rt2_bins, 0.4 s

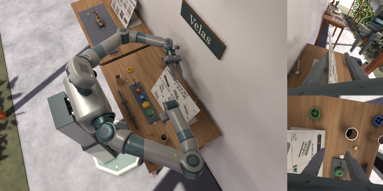R 444 -241 1062, 0 0 -100, -100 1 0, 59. L 642 -18 1154, -17 -92 -36, -87 -3 49, 56. Base. Camera 166 -588 2335, 15 43 -89, 90 -44 -6

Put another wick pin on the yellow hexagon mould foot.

0 158 139 146 131 129 91 188 108 170 138 157 117 118 135 128 128 128
